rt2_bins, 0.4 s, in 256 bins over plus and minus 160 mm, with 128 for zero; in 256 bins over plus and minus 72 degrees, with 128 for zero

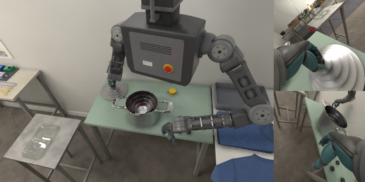R -142 -95 151, -7 -15 -99, 46 87 -17, 79, tips 15 0 124, 21 93 125, 4 94 126, -12 94 122. L 183 562 82, 0 -1 -100, 100 -1 0, 24, tips 15 -28 124, 23 -66 125, 6 -67 125, -10 -41 61. Base. Camera -692 -292 1171, 58 40 -71, 47 -87 -11

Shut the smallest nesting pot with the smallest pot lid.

0 128 128 128 128 128 128 46 128 128 128 128 128 128 128 128 128 128 128 128 128 128 126 129 127 124 233 128 126 127 128 128 128 128 128 128 128 127 125 128 128 128
